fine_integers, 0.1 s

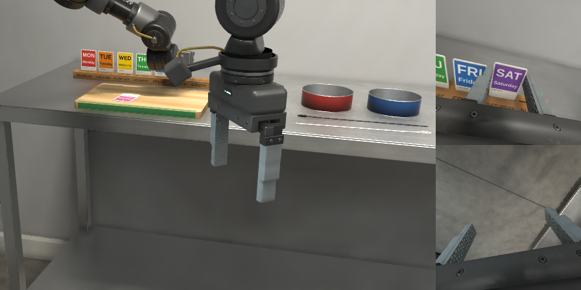R 448 -452 134, 0 0 -100, 0 100 0, 110. L 772 487 79, 59 78 -22, 80 -60 1, 49. Base. Camera 124 -1000 400, 44 83 -34, 89 -45 4
44785,-45213,13373,-6,-31414,-4,11000,77210,48720,7905,-18714,-9386,-15088,4865,0,0,0

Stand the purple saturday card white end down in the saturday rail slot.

44782,-45192,13382,-6,-31415,-2,11000,77223,48703,7510,-18792,-9365,-15078,3660,7,0,-2
